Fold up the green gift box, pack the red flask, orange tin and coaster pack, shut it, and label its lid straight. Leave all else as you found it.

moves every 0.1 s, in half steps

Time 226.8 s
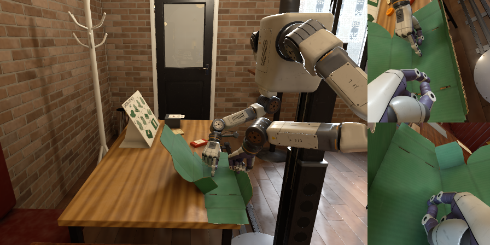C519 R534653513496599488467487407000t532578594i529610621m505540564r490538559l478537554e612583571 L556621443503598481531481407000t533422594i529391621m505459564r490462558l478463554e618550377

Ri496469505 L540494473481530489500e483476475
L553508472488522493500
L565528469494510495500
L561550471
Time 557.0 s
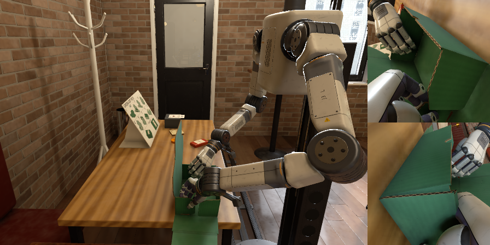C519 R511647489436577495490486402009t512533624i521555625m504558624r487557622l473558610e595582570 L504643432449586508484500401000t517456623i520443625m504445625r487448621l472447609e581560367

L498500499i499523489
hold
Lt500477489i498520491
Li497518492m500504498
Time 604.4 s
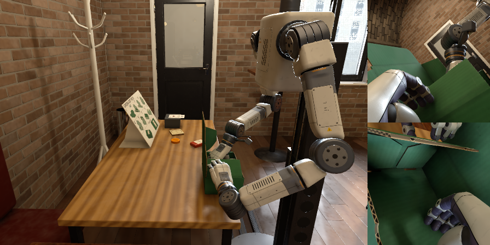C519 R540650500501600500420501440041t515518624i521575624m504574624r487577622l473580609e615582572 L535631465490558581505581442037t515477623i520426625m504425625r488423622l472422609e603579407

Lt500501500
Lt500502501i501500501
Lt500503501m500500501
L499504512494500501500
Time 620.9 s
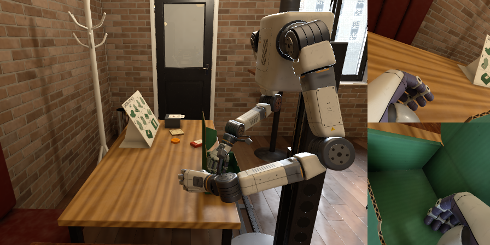C519 R540650500501600500420501440041t515519624i521575624m504574624r487577622l473580609e615582572 L508623456502539592600501498046t515483624i521423625m504423625r487422621l473420609e608581415

hold
hold
L497502500
L497504500
hold
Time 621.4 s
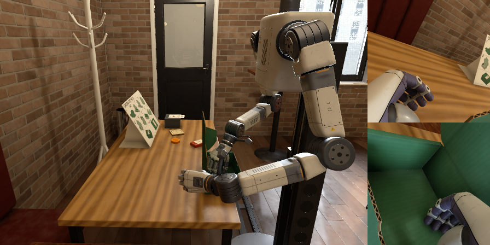C519 R540650500501600500420501440041t515518624i521575624m504574624r487577622l473580609e615582572 L509624455502539592600501498046t515483624i521423625m504423625r487422621l473420609e608581415

hold
L500502500
L516502502
L533502502
L544502505
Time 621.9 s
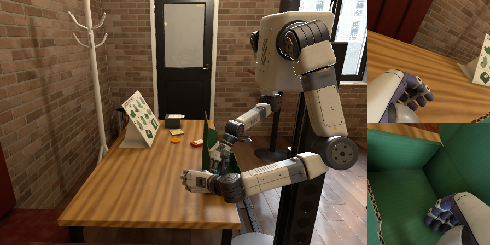C519 R540650500501600500420501440041t515518624i521575624m504574624r487577622l473580609e615582572 L512624456502539592600501498045t514483624i521423625m504423625r487422621l473420609e612580415

L544500508t501501500
L541500515
L535502523t502504500
L524502535t502506501
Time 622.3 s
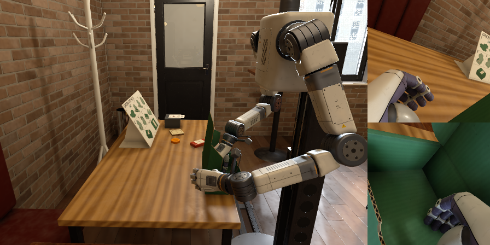C519 R540650500501600500420501440041t515518624i521575624m504574624r487577622l473580609e615582572 L520624458501539592600501498041t514478623i521423625m504423625r487422621l473420609e620578417

L514502545i500501500m500501500r500501500l500501500
L503500550t503507501
L496500546t502502501i500504500m500504500r500504500l500504500
L495502536t502496500i500501500m500501500
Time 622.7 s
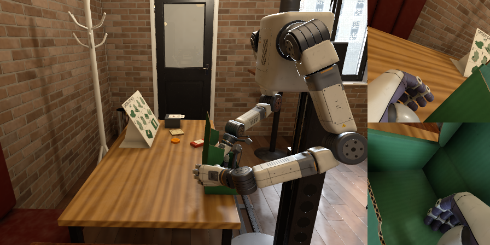C519 R540650500501600500420501440041t515518624i521575624m504574624r487577622l473580609e615582572 L522624467502539592600501498044t514483624i521424625m504424625r487424621l473422609e621578421

L495502524t501489499i500503500m500501500r500504500l500504500
L496502519t501487498i500504500m500502499r500503500l500503500
L494502518t501494499i500502500m500501500
L494502518t501496500i500502500m500503500r500503500l500504500
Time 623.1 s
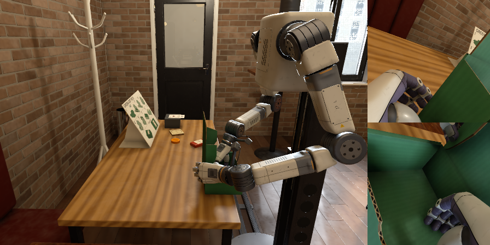C519 R540650500501600500420501440041t515518624i521575624m504574624r487577622l473580609e615582572 L522624471502539592600501498030t515473623i521428625m504426625r487428621l473426609e621579422

L493500517t500498500i500502500r500503500
L491500516t500497500r500503500
L490500513t501497500i500502500m500502500r500503500l500503500
L492502511t501497500i500502500m500502500
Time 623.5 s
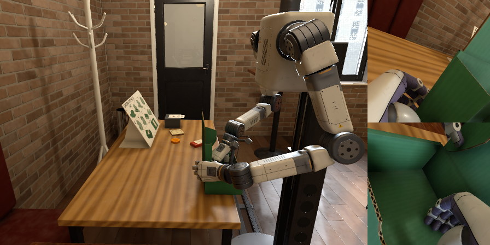C519 R540650500501600500420501440041t515518624i521575624m504574624r487577622l473580609e615582572 L521624473502539592600501498027t514472623i521430625m504429625r487432621l473430609e621579424

L493502510t501496500m500502500r500502500e496500492
L493502510i500502500m500502500r500502500l499502500e496500489
L492502507t501495499i500502499m500503499r500502500
Lt501494499i500503500r500502500l500502500
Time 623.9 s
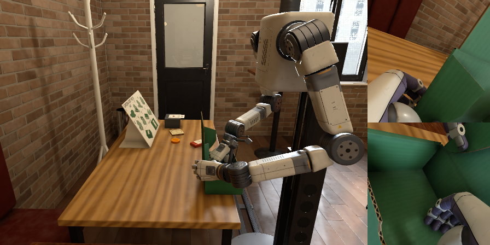C519 R540650500501600500420501440041t515518624i521575624m504574624r487577622l473580609e615582572 L521624475502539592600501498022t515469624i521433625m504431625r487434621l472432609e620579422

L495502504i500503500m500503500r500502500l500502500
L494500505t501493498i500503499m500502500
Lt501492498i500504499m500503500r500502500l500502500
Lt502492498i500504499m500503499r500502500l500502500
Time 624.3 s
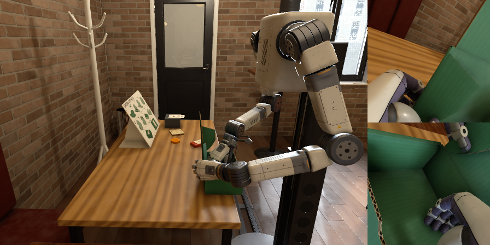C519 R540650500501600500420501440041t515518624i521575624m504574624r487577622l473580609e615582572 L520624476502539592600501498014t514465622i521437624m504435625r487437621l472434609e620580423

L496502502t502492498
Li500503500m500502500r500502500l500502500
Lt501494498m500502500
Lr500502500l500502500
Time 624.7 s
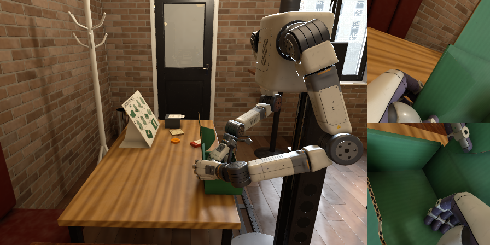C519 R540650500501600500420501440041t515518624i521575624m504574624r487577622l473580609e615582572 L520624476502539592600501498007t515461622i521440624m504438624r487440621l473438609e620580423

Lt501494498i500503499m500502500l500502500
Lr500502500
Lt502493498
Lm500501500
hold
Li499503499l500501500
Lm500501500
Li500504499r500501500
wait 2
Lt502486495i499508498m500502499
Lt503480492i499510497m500504499
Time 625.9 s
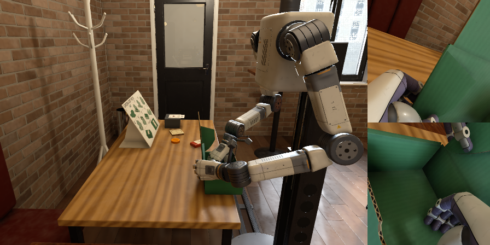C519 R540650500501600500420501440041t515518624i521575624m504574624r487577622l473580609e615582572 L520624476502539592600501498004t515460622i521440624m504441624r487442621l473440609e620580423

L497500498i499511496m500504498
L498502496t503482492r500501500l500502500
L499502494t502486495i500510497m501504499r500502500
L500502490t501491497i500506498m500503499l500501500
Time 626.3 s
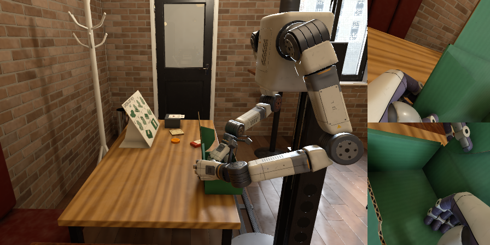C519 R540650500501600500420501440041t515519624i521575624m504574624r487577622l473580609e615582572 L521624475502539592600501498004t515459622i521440625m504441624r487442622l473441609e620579423

L500502487t500497499i500502500m500501500r500501500l500499500
L500502487t500500499i499500500m499500500r500499500l500498500
L500502487t500502500i500497500m500497500r500497500l500496500
L500502490t500499499i500500499m500500499r500499499l500499500
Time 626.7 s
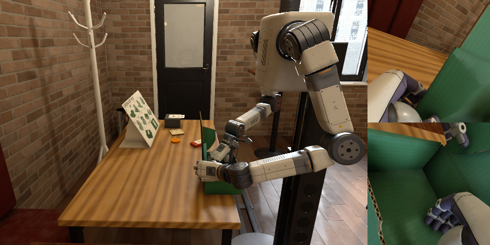C519 R540650500501600500420501440041t515519624i521575624m504574624r487577622l473580609e615582572 L521624473502539592600501498009t515462623i521438625m503439625r487441622l473438609e620579422

L499502492t500500499i500498499m500498499r500498499l500498500
L498502489t499505500i500495500m500495500r500493500l500493500
L499502467t499511501i500490501m500491501r500490500l500491500
L500500443t499513501r500491500l500491500
